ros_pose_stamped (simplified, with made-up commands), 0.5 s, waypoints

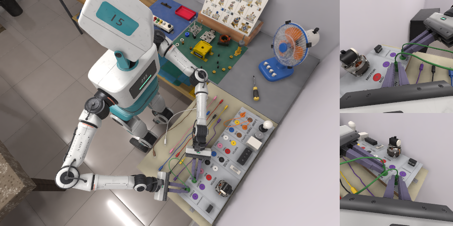R 574 -310 60, 74 36 -56, 43 -90 -1, 12. L 586 -231 61, 34 -76 -55, -91 -41 0, 12. Base. Camera 564 -332 1096, -26 31 -91, 84 54 -6
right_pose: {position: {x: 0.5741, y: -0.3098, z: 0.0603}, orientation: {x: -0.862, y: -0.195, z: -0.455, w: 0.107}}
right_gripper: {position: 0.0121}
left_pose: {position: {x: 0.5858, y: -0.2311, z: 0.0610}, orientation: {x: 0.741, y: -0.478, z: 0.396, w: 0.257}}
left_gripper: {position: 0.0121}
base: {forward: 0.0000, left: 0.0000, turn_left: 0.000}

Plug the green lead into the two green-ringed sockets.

right_pose: {position: {x: 0.5693, y: -0.3122, z: 0.0154}, orientation: {x: -0.877, y: -0.197, z: -0.427, w: 0.099}}
right_gripper: {position: 0.0001}
left_pose: {position: {x: 0.5832, y: -0.2264, z: 0.0156}, orientation: {x: 0.754, y: -0.486, z: 0.369, w: 0.243}}
left_gripper: {position: 0.0001}
base: {forward: -0.0001, left: 0.0000, turn_left: 0.000}
